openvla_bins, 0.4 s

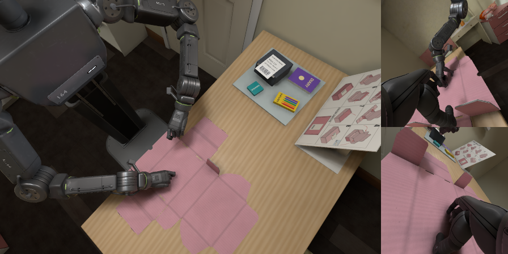R -110 215 881, 9 35 93, 97 -23 -1, 29, tips 12 11 91, 13 68 92, 5 37 62, -8 34 55, -18 33 50. L -61 23 843, -1 56 83, 41 -75 52, 29, tips 13 -11 91, 13 -68 91, 5 -37 62, -8 -34 56, -18 -33 50. Base. Camera 1669, -8 -35 -93

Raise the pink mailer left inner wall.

128 128 128 128 128 128 98 127 129 128 128 127 127 128 128 128 128 128 128 128 128 128 193 107 150 143 140 143 91 128 128 128 128 128 128 128 128 128 128 128 128 128 128 128 128 128 128
